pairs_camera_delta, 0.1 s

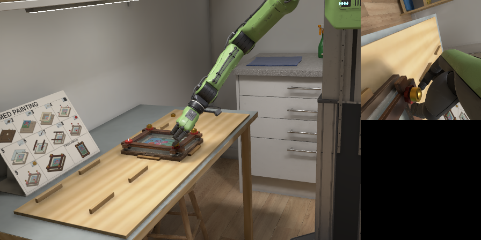R -17 83 1626, -53 74 40, -26 31 -91, 15, tips 14 26 124, 15 67 125, 7 44 69, -10 41 62. Base. Camera 648, -7 -95 -30

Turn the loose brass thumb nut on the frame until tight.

position x=+1 y=+1 z=+1 rotation rx=-1.4 ry=-22.3 rz=+2.7 grip=+1 thumb thumb_x=+1 thumb_y=-1 thumb_z=+1 index index_x=+0 index_y=+0 index_z=+0 middle middle_x=+0 middle_y=-1 middle_z=+3 ring ring_x=+0 ring_y=+0 ring_z=+4 | base forward=+0 left=+0 turn_left=+0.0
